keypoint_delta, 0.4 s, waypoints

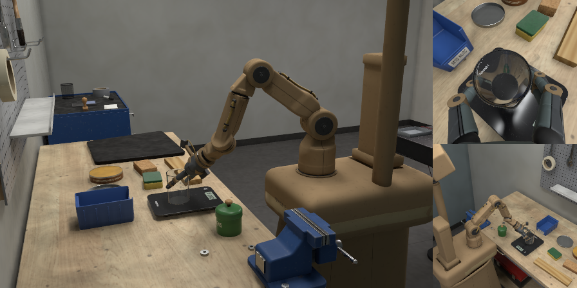R -129 495 1263, -62 67 41, 55 0 83, 68, tips 0 -44 124, 10 38 125, -10 39 125. Camera 580, -1 29 96, 100 2 0

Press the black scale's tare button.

R500500500480500469521499532t500480498i500525498m500524498
